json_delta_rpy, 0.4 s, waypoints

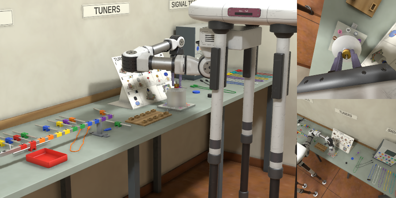R 550 -202 130, -1 0 -100, 79 61 0, 25. Base. Camera -782 1833 659, 58 -78 -24, -80 -60 -1

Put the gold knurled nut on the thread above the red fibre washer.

{"arm": {"position": {"x": 1.7, "y": 0.0, "z": -0.1}, "rotation": {"roll": 0.0, "pitch": -0.3, "yaw": -20.4}, "grip": 0.37}}
